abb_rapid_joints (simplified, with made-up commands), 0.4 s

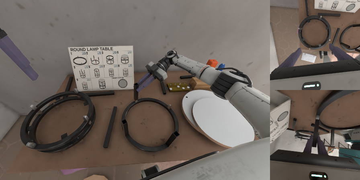R joints 66 35 -68 48 -49 90 -98, 532 -153 748, -22 84 -49, -97 -25 0, 19. L joints 120 47 -95 88 111 -108 44, 464 271 975, 0 0 -100, 0 -100 0, 128. Torso joints 197. Base. Head -17 47. Camera 145 -23 1167, 66 -20 -73, -29 -96 0
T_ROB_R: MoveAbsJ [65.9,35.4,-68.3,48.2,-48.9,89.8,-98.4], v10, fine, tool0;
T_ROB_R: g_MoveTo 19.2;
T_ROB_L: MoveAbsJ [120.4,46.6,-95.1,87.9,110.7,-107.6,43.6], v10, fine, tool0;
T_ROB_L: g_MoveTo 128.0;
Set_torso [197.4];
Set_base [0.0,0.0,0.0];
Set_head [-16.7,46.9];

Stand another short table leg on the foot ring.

T_ROB_R: MoveAbsJ [64.0,33.1,-68.9,44.0,-50.1,89.2,-102.1], v80, fine, tool0;
T_ROB_R: g_MoveTo 0.2;
T_ROB_L: MoveAbsJ [120.3,46.2,-95.2,87.2,110.7,-107.6,43.3], v10, fine, tool0;
Set_torso [196.2];
Set_base [0.1,0.1,0.0];
